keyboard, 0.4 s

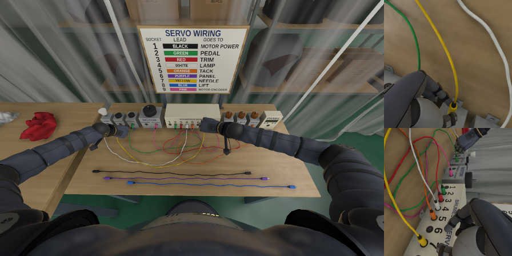R 77 590 434, 0 71 70, -100 -6 5, 11, tips 15 28 124, 15 65 126, 6 44 74, -10 40 66, -22 39 59. L -455 656 459, -51 47 72, -67 -75 1, 2, tips 14 -35 124, 16 -59 125, 7 -44 66, -10 -42 58, -21 -41 53. Base. Head 0 54. Camera 699, 0 81 58, 100 0 0

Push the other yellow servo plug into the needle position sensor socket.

L> a1 r1 w9 e1 x2 ring 0 1 1 little 0 1 1
